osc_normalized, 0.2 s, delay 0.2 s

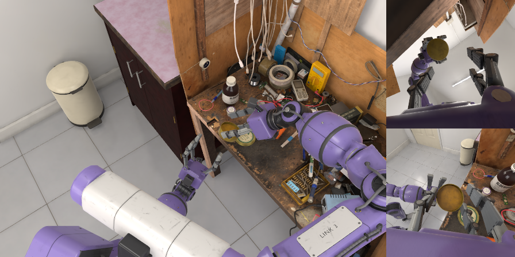R 662 -124 123, 17 73 -66, 88 -42 -23, 67. L 617 -42 37, 30 -34 89, 39 90 20, 88. Camera 14 -158 1107, 53 14 -83, 16 -98 -6

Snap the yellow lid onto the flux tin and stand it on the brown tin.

[-0.011, 0.112, -0.025, 0.022, 0.020, 0.015, 0.30, 0.000, 0.000, 0.000, 0.000, 0.000, 0.000, -0.37]
